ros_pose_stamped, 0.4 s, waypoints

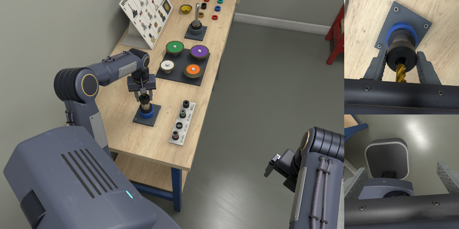R 401 -194 327, 0 0 -100, 0 -100 0, 110. L 436 449 125, 0 0 -100, -78 63 0, 45. Base. Camera 15 -172 1030, 40 42 -81, 71 -71 -3
right_pose: {position: {x: 0.4009, y: -0.1943, z: 0.3269}, orientation: {x: -1.000, y: 0.001, z: 0.001, w: 0.000}}
right_gripper: {position: 0.1100}
left_pose: {position: {x: 0.4359, y: 0.4491, z: 0.1251}, orientation: {x: 0.430, y: -0.903, z: 0.000, w: 0.000}}
left_gripper: {position: 0.0454}
base: {forward: 0.0000, left: 0.0000, turn_left: 0.000}

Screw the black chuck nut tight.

right_pose: {position: {x: 0.4010, y: -0.1942, z: 0.3269}, orientation: {x: -1.000, y: 0.001, z: 0.000, w: 0.000}}
left_pose: {position: {x: 0.4358, y: 0.4486, z: 0.1242}, orientation: {x: 0.238, y: -0.971, z: 0.001, w: 0.001}}
left_gripper: {position: 0.0604}
